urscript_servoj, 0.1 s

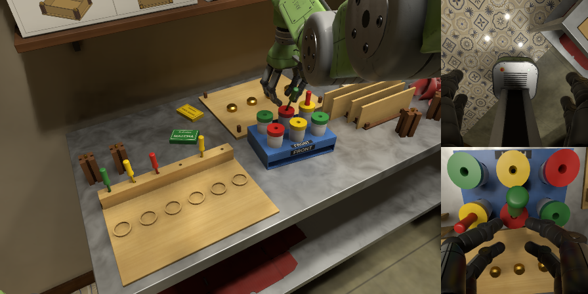R joints 64 41 7 49 140 119 33, 326 -711 131, 0 0 -100, 74 67 0, 27, tips 18 -22 147, 18 21 146, -18 21 146, -18 -21 147. L joints -31 -34 86 61 119 149 -120, 388 14 218, 0 0 -100, 0 -100 0, 126, tips 18 74 147, 18 -74 147, -18 -74 147, -18 74 147. Torso joints 812. Base. Camera 178 0 554, 34 -70 -63, -92 -39 -6
servoj([1.1242, 0.7130, 0.1188, 0.8573, 2.4366, 2.0749, 0.5760]) # right
rq_move(200) # right
set_thumb([0.018, -0.022, 0.147]) # right
set_index([0.018, 0.021, 0.146]) # right
set_middle([-0.018, 0.021, 0.146]) # right
set_ring([-0.018, -0.021, 0.147]) # right
servoj([-0.5325, -0.5881, 1.5008, 1.0607, 2.0782, 2.6000, -2.1023]) # left
rq_move(0) # left
set_thumb([0.018, 0.074, 0.147]) # left
set_index([0.018, -0.074, 0.147]) # left
set_middle([-0.018, -0.074, 0.147]) # left
set_ring([-0.018, 0.074, 0.147]) # left
set_torso([0.812])
set_base([0.000, 0.000, 0.0000])

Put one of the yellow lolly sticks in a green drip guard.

servoj([1.1202, 0.6875, 0.1788, 0.8930, 2.3730, 2.1832, 0.5164]) # right
set_thumb([0.018, -0.021, 0.147]) # right
set_index([0.018, 0.022, 0.146]) # right
set_middle([-0.018, 0.022, 0.146]) # right
set_ring([-0.018, -0.022, 0.146]) # right
servoj([-0.5317, -0.5900, 1.5012, 1.0623, 2.0787, 2.5998, -2.1028]) # left
set_base([0.000, 0.000, 0.0005])
